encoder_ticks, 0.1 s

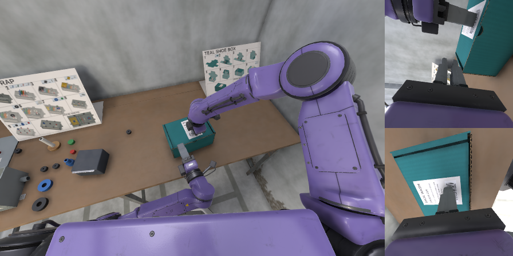R joints 121 1 34 97 -55 -36 -31, 507 -33 930, 20 8 -98, -91 -36 -21, 0. L joints 7 12 107 107 143 -119 -147, 398 32 970, 93 37 -5, -5 -2 -100, 13. Torso joints 834. Base. Head -3 56. Camera 120 -4 1538, 56 -3 -83, -5 -100 0
3424,2062,2433,3156,1426,1635,1700,0,2126,2183,3261,3270,3670,691,374,13,834,0,0,2048,2016,2688

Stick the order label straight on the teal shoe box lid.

3423,2066,2432,3157,1426,1635,1696,0,2126,2187,3262,3278,3671,690,371,53,834,0,0,2048,2016,2687
